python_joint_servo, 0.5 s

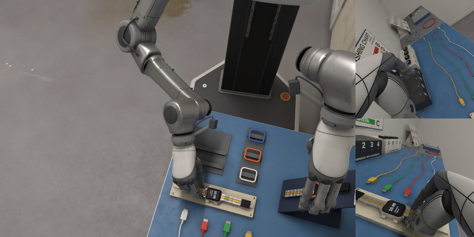R joints 15 30 -40 106 1 -50 69, 636 -137 30, 25 38 -89, 97 -11 22, 6, tips 16 35 134, 17 66 136, 7 49 67, -11 46 60. L joints 63 20 -28 104 28 -116 50, 691 80 371, 0 0 -100, -100 0 0, 104, tips 9 10 133, 25 -112 135, 6 -113 135, -11 -113 131. Torso joints 753. Camera 1021 -121 1155, -47 -9 -88, -17 99 -1
right.servo_j([0.268, 0.521, -0.691, 1.844, 0.018, -0.873, 1.204])
right.gripper.move(0.006)
right.move_thumb(0.016, 0.035, 0.134)
right.move_index(0.017, 0.066, 0.136)
right.move_middle(0.007, 0.049, 0.067)
right.move_ring(-0.011, 0.046, 0.060)
left.servo_j([1.091, 0.345, -0.480, 1.818, 0.495, -2.020, 0.878])
left.gripper.move(0.104)
left.move_thumb(0.009, 0.010, 0.133)
left.move_index(0.025, -0.112, 0.135)
left.move_middle(0.006, -0.113, 0.135)
left.move_ring(-0.011, -0.113, 0.131)
torso.move(0.753)

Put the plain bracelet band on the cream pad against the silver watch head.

right.servo_j([0.374, 0.572, -0.720, 1.843, 0.270, -1.022, 1.206])
right.gripper.move(0.000)
right.move_thumb(0.016, 0.041, 0.132)
right.move_index(0.019, 0.055, 0.133)
right.move_middle(0.007, 0.049, 0.068)
right.move_ring(-0.011, 0.046, 0.061)
